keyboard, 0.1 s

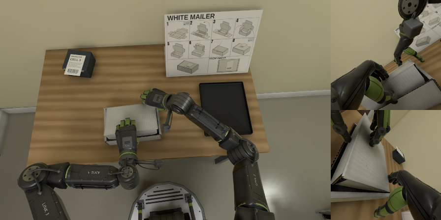R -47 872 355, -1 97 22, -93 -9 36, 90, tips 15 -6 125, 20 99 125, 4 99 125, -12 100 122, -28 99 105. L -130 818 229, -7 85 52, 12 53 -84, 36, tips 17 -16 125, 20 -66 125, 4 -68 125, -12 -68 121, -28 -66 109. Base. Camera 938, 0 93 36, 100 0 0

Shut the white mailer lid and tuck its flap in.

R> x1 L> f2 s4 k3 x9
